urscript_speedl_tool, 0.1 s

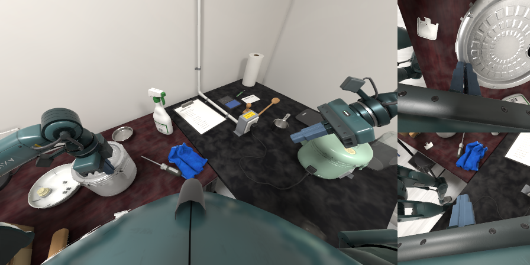R 274 282 239, -70 71 8, 12 1 99, 0. L -301 413 211, 0 100 0, -32 0 95, 4. Base. Head -2 47. Camera 578, 0 74 68, 100 0 0

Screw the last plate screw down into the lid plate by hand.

speedl(in_tool([0.000, 0.000, 0.000, 0.00, 0.00, 0.00]), a=5) # right
rq_move(248) # right
speedl(in_tool([0.000, 0.000, 0.000, -0.01, -0.01, 2.08]), a=5) # left
rq_move(255) # left
set_base([0.000, 0.000, 0.00])
set_head([0.00, 0.00])
